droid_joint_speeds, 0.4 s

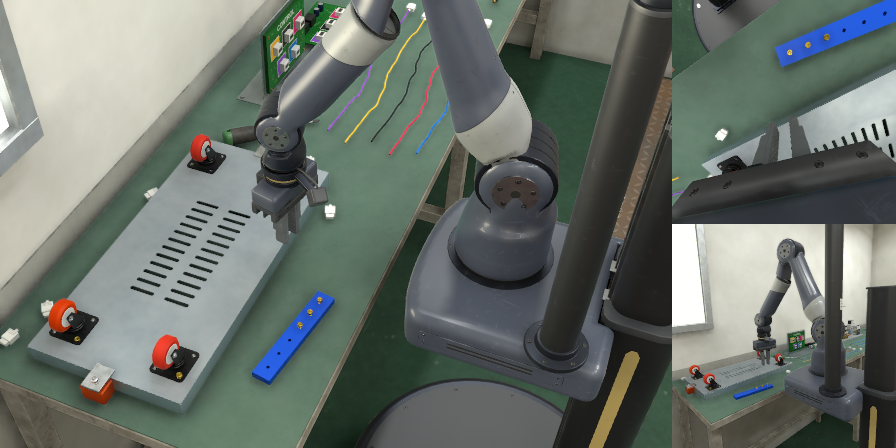R joints -13 32 112 -1 35 25, 393 73 68, 0 -1 -100, 21 98 -1, 18. Torso joints 582. Base. Camera -57 944 1049, 27 -66 -70, -92 -39 0

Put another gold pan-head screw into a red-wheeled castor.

[-0.66, 0.07, 0.17, 0.00, -0.24, 0.67, 0.84, 0.000, 0.000, 0.000, 0.000]
